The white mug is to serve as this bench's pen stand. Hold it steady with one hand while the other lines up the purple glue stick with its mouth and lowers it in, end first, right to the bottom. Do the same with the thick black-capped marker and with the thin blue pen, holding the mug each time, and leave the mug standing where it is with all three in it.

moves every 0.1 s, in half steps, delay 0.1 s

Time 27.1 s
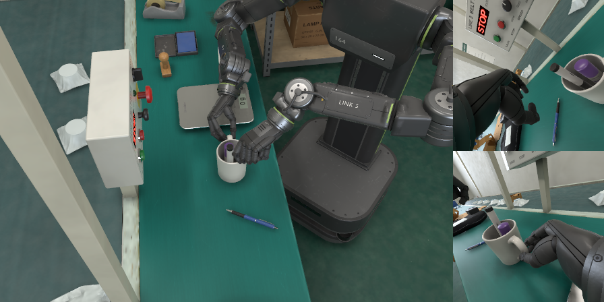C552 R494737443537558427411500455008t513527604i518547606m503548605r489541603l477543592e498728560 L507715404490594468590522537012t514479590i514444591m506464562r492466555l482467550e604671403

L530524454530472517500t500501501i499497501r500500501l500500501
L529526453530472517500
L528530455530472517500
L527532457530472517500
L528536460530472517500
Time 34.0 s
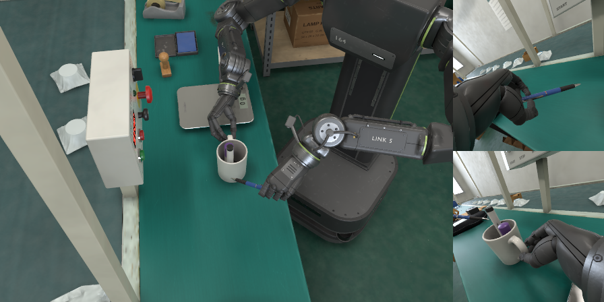C552 R494737443537558427411500455008t513527604i518547606m503548605r489541603l477543592e498727560 L516716388470595496564523573003t515473590i516453591m505463555r492465549l482466545e621682398

L487410536465528485500e475438509
L486418538465528485500e478442510
L486424538465528485500
L483432540465528485500
L485438541465528485500
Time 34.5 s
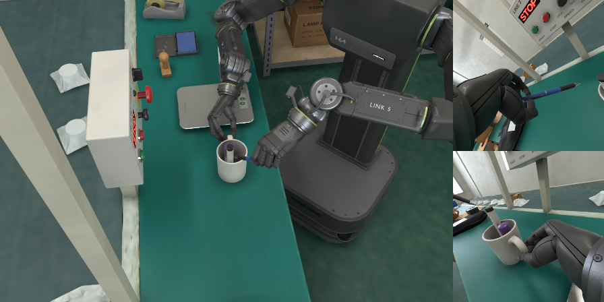C552 R494737443537558427411500455008t513527604i518547606m503548605r489541603l477543592e498727560 L513698395478595477580531551003t515473590i516453591m505463556r491465550l482466545e616668399

L484444543465528485500
L484450543466528488500
L483456545466528488500
L483464545464528487500
L483470545465528485500
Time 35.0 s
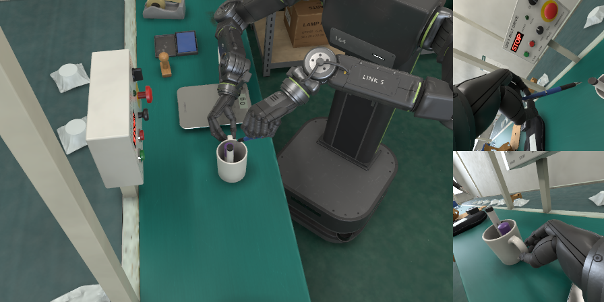C552 R494737443537558427411500455008t513527604i518547606m503548605r489541603l477543592e498727560 L509687403481588457591532525003t515473590i516453591m505463556r491465550l482466545e611659403

L483476545465528485500e476466520
L485482546465528485500
L486488544464528487500
L486494542464528487500
L486500542465528485500
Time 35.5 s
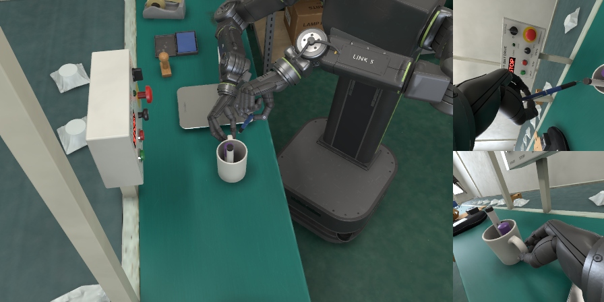C552 R494737443537558427411500455008t513527604i518547606m503548605r489541603l477543592e498727560 L505682412479576439597524497003t515473590i516453591m505463556r491465550l482466545e606652407

L487508540465528485500
L488512538467528486500
L489518537466528488500
L490522535467528486500
L492522529471524487500
